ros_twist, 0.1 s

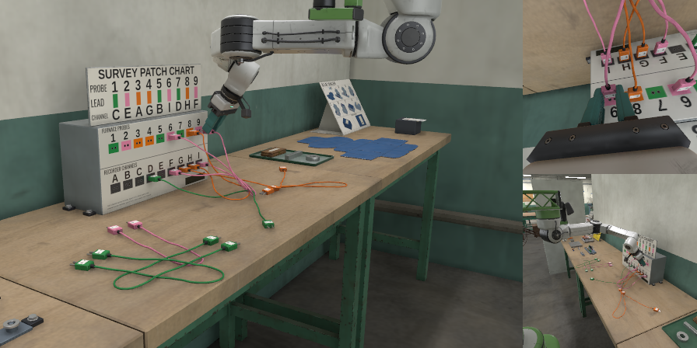R 969 -134 189, 57 1 -82, -1 100 0, 24. Base. Camera -16 1195 449, 50 -83 -24, -86 -52 2

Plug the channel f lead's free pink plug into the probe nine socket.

twist: {linear: {x: 0.045, y: 0.002, z: -0.002}, angular: {x: -0.01, y: -0.04, z: -0.05}}
gripper: {position: 0.000}
cmd_vel: {linear: {x: 0.000, y: 0.000}, angular: {z: 0.00}}
